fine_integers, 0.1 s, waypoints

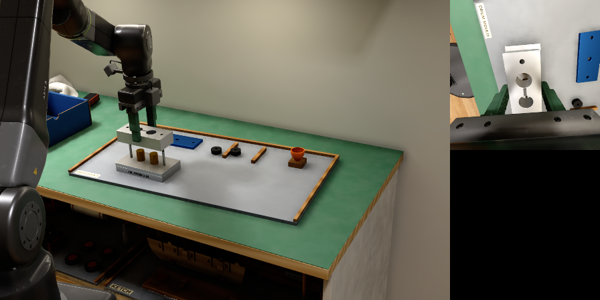R 646 31 114, 0 0 -100, 98 -19 0, 54. Camera -561 -582 720, 85 29 -44, 30 -95 -4
64550,3130,11403,24276,19931,43,5389

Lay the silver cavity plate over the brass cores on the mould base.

64507,3076,10499,24399,19760,68,4312
